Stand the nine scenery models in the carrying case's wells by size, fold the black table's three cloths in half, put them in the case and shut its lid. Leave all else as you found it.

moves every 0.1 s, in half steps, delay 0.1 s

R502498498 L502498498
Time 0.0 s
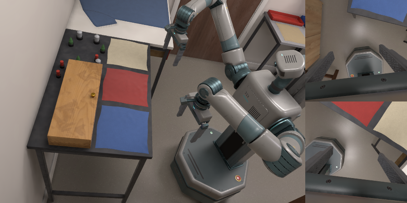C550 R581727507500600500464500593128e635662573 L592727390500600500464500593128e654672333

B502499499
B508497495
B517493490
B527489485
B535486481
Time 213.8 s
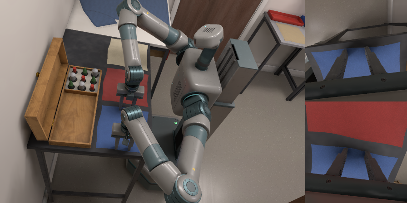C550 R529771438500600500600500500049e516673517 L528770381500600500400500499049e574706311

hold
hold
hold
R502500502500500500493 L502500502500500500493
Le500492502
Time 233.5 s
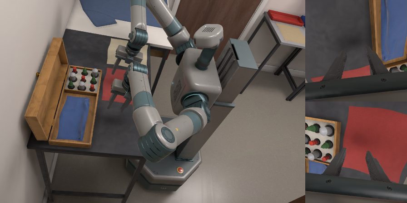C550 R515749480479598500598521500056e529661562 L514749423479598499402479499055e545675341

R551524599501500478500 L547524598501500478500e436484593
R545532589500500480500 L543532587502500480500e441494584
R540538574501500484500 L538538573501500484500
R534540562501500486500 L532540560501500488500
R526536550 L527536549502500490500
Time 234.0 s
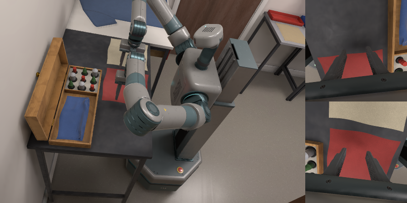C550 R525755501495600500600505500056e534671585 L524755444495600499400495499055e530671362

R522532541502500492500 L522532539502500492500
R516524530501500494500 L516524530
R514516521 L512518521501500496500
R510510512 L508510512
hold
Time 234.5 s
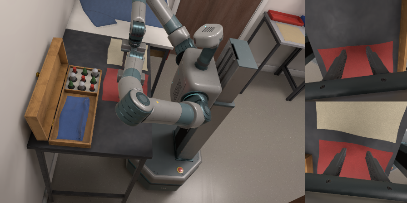C550 R529760508499600500600501500056e536676591 L527761450499600499400499499055e526673368

hold
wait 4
R500498498 L502500498
R501498496
hold
hold
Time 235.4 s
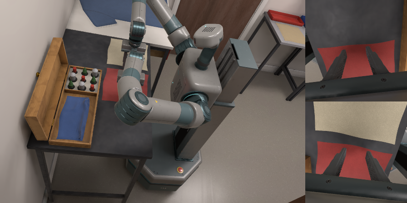C550 R529761509500600500600500500056e536676591 L527761451500600500400500499055e525673369

L500498498
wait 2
R500508500 L502508500
R500518500 L502518500
R500528500e488514498 L504530501500502500500
R502532500e488514498 L502532500
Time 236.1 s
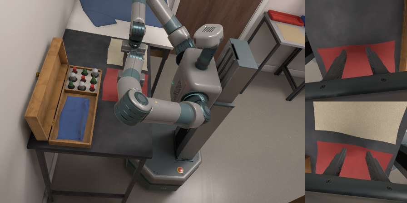C550 R529762509500600500600500500056e535677591 L527762451500600500400500499055e525674369

R502532500e488516499 L502532500
R502530500e488518499 L502528502
R500524500498500500500e492516500 L502524502
R500520500 L502520502
R502514500 L502514500
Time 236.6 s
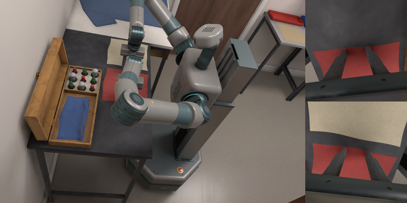C550 R529769509500600500600500500056e533680590 L527769451500600500400500500055e522678371

R502510500 L502510500
hold
hold
hold
R502502498500500500493 L502504500500500500494
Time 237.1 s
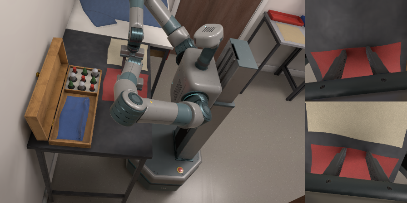C550 R529771509500600500600500500056e532681591 L527770452500600500400500500055e521678371

hold
hold
hold
R500502498500500500492 L502504500500500500492
hold
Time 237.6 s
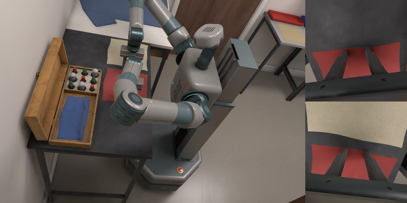C550 R529771509500600500600500500042e532681591 L527770452500600500400500500043e521678371

hold
hold
R502502500500500500493 L502504498500500500492
hold
hold
hold
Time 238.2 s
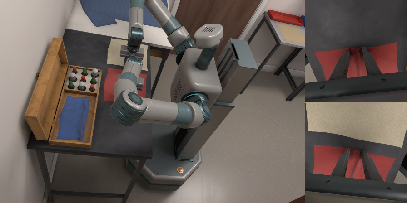C550 R529771509500600500600500500035e532681591 L527770452500600500400500500036e521678371

R502502500500500500492 L500504498500500500492
hold
hold
hold
R500502500500500500493 L500504498500500500492
hold
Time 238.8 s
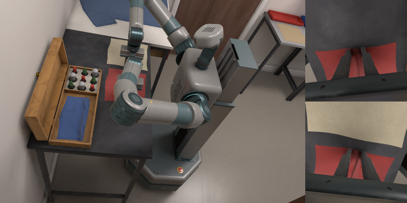C550 R529771509500600500600500500028e532681591 L527770452500600500400500500028e521678371

hold
hold
R502502500502500500492 L502504500500500500492
hold
hold
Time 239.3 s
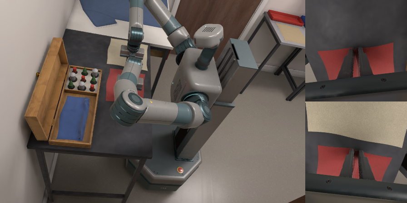C550 R529771509500600500600500500014e532681591 L527770452500600500400500500014e521679371

hold
R502502498500500500495 L502504498500500500494
hold
R500502498500500500495 L502504498500500500495
hold
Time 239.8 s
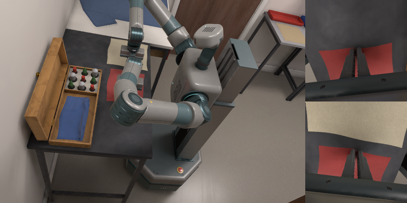C550 R529771509500600500600500500003e532681590 L527770452500600500400500500003e521679371

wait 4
R502494500 L502494498
R500482500 L502484498
R500462500 L502464498e515478495
R500442500 L504442499
R502424500 L504422499
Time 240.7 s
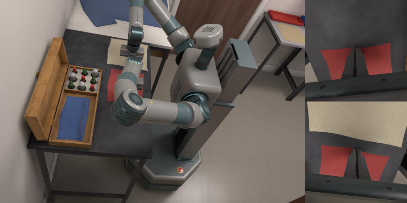C550 R528769509500600500600500500003e533680591 L527769452500600500400500500003e522677371

R500412498e529462506 L504410499
R500404498e532458503 L502404498
R497402495e531456498 L503402496
R496402489500500502500e528456492 L501404488500500502500
R492404478499500504500 L494406478499500504500
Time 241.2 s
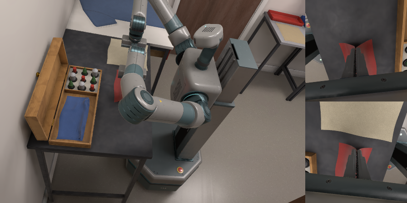C550 R528751509500600500600500500003e539672592 L528751451500600500400500500003e529669368

R489412467501500506500 L489412467501500506500
R485420454500500508500 L485422454500500508500
R480440441502500511500 L480440441500500510500e545492444
R476458428499500512500 L474460427499500512500e544504436
R470478418499500512500 L471478416499500512500e544516427
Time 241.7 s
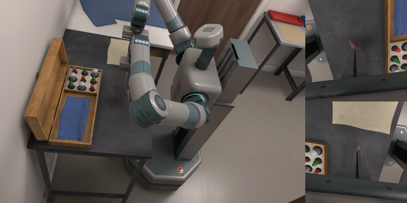C550 R525734502496600500600504500003e542663586 L525734445496600501400496500003e537664360

R468488409499500512500 L468490409499500512500
R466494407499500512500e472470408 L466494407499500514500
R467496405499500514500 L467496405497500514500
R467496405499500514500 L469496406497500514500
R466496407499500514500 L468496407497500514500
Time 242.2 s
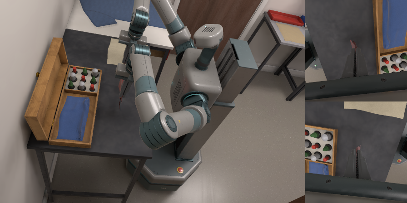C550 R518731482487599500599513500003e536655564 L518731425486599500401486500003e548671341

R466496407499500514500 L466496407499498512500e550544429
R466496407499500514500 L466496407499498512500
R468496407499500514500e487488407 L466494407499498512500
R466496409499498514500e491490408 L466494409499500514500
R458496416499498516500 L459496414499500516500
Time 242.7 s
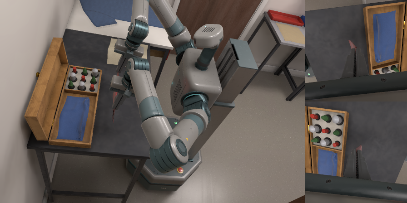C550 R511731463478597500597522500003e533652545 L511731406478598500402478500003e559680327

R449496422498500520500 L449496422498500520500
R432496435499500524500 L432498435499500526500
R420498444498500530500 L419498446498500530500
R411500459499500533500 L409498458499500533500e515532479
R405502468499500535500 L405500468499500533500
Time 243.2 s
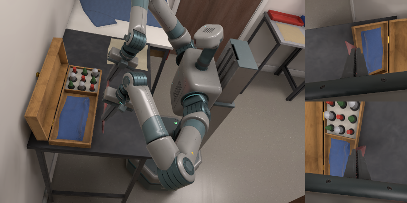C550 R500730449465594500594535500003e532652532 L500731392465594500406465500003e564688321

R402504479499500533500e495506466 L404502480499500533500
R404508490500500531500e491510476 L404508490500500531500
R407510497499500526500e487514483 L409510497499500526500
R414510502499500522500e482518488 L412510500499500522500
R422512504499500516500e480522490 L420512502498500518500
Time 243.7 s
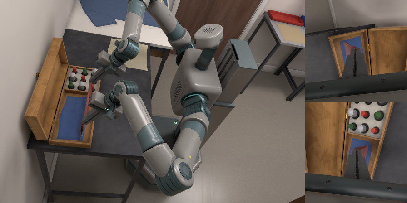C550 R478732444445584500584555500003e530654525 L478732387445584500416445500003e562693320

R428514501499498512500 L428514503499500512500
R436518501 L436518503500500508500
R442518502 L442516502
R448516503 L449516501
R454514503 L454514503
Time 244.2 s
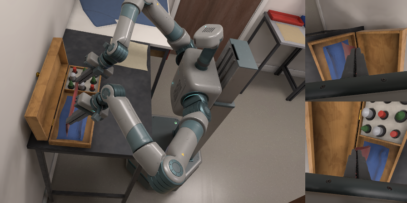C550 R464736444440580500580560501003e525659524 L464736387440580500420440500003e556695322

R461512502 L461512502
R465510503 L467510503
R471508502 L473508502
R475506501 L477506501
R484506501 L481504502
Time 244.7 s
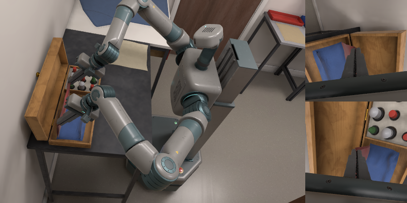C550 R456738444440580500580560501003e523662523 L457739387440580500420440500003e553696324

R487504501 L487502501
L493500503
L498498502
hold
hold
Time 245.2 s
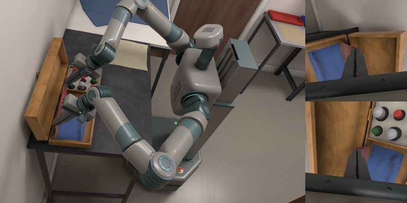C550 R454739444440580500580560501003e521664523 L454740387440580500420440500003e551696325

hold
hold
hold
R503498505 L503496505
hold
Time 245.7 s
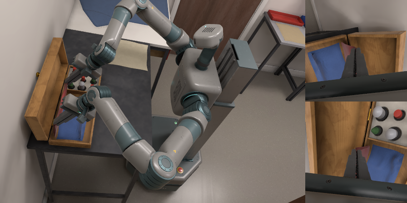C550 R454739444440580500580560501003e521664523 L454740387440580500420440500003e551696325

hold
hold
hold
hold
hold
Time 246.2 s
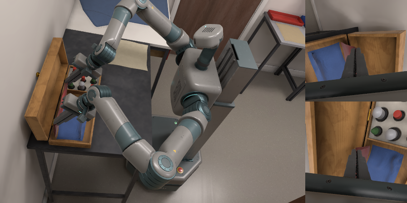C550 R454739445440580500580560501003e521664523 L454740387440580500420440500003e551696325

R506502501500502502500 L506502501
R510508502 L512508501e505500497
R518516502 L518516502
R522522501 L524522501
R528526502 L528526502
R531528500 L530528502
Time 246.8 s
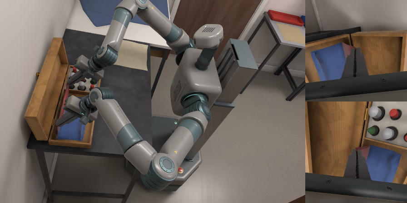C550 R456742445439579500579561500003e522664523 L456742387439580500420439500003e552696324

R532528503e502500492 L532526503
R532526503 L534526503
R532526503 L535526501
R533526501 L533526501
R533528501 L533526501
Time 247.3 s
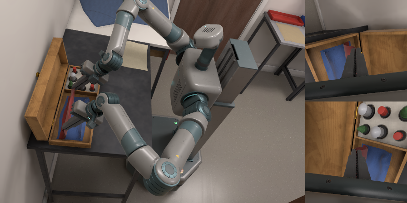C550 R463749445439579500579561500003e522663522 L463749387439579500421439500003e556700321

R533528501 L533526501
R532526503 L532526503
R534526503 L532526503
R534526503 L532526503
R535526501 L534524503
